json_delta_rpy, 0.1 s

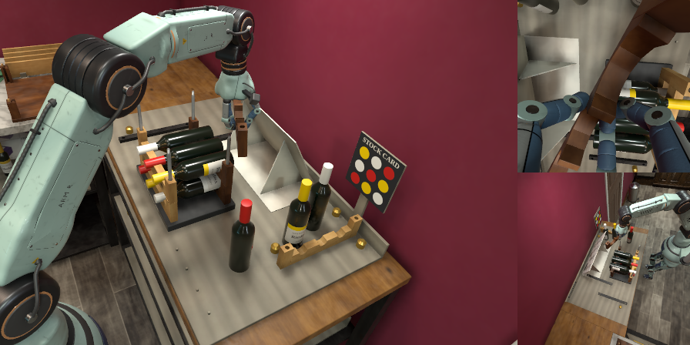R 530 259 332, 8 -5 -100, -90 44 -10, 12, tips 0 -25 146, 7 6 143, -3 6 145. Base. Camera 127 -448 868, 44 62 -65, 86 -49 11

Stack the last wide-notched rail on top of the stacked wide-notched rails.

{"arm": {"position": {"x": -3.1, "y": 23.0, "z": 2.5}, "rotation": {"roll": 0.8, "pitch": 0.7, "yaw": 5.3}, "grip": 0.20}}
